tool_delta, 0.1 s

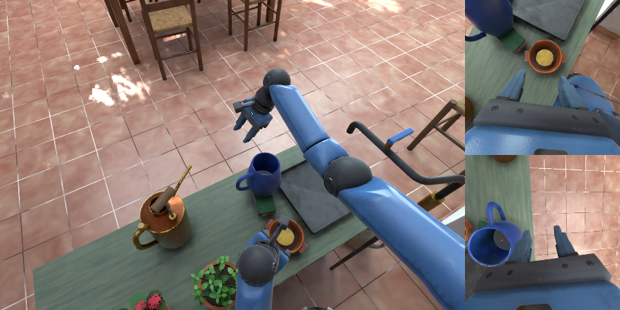R 24 681 557, -41 91 -6, -57 -20 80, 46. L 107 744 203, 30 86 41, 71 8 -69, 66. Camera 902, -1 82 57, 100 2 0

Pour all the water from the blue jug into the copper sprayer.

R510490497504478499504 L484469447514513482500
